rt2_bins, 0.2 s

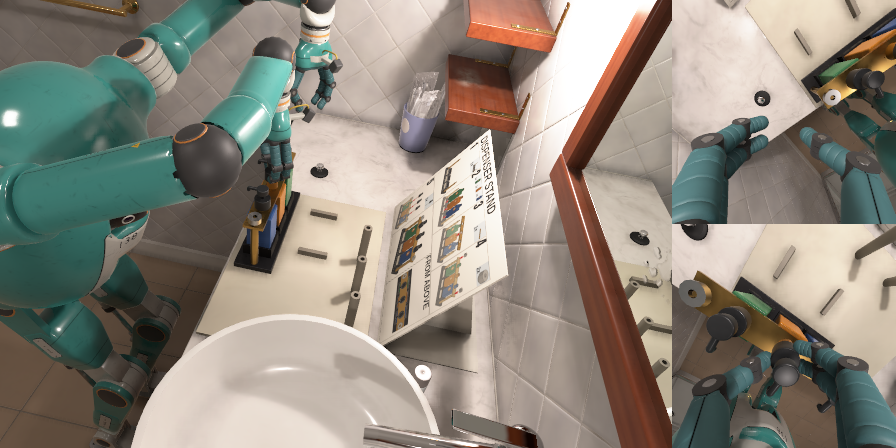R 386 125 169, 3 -2 -100, 63 -78 3, 22, tips 0 -21 144, 12 18 147, -12 19 146. L 413 321 226, 1 -1 -100, -64 -77 0, 34, tips 0 26 145, 12 -25 147, -12 -25 146. Base. Camera 583 -647 773, -5 73 -68, 98 18 12

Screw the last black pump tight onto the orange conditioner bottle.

0 128 128 125 128 128 128 240 128 128 128 128 128 128 128 128 128 128 128 128 128 128 128 187 128 128 128 128 128 128 128 128 128 128 128 128
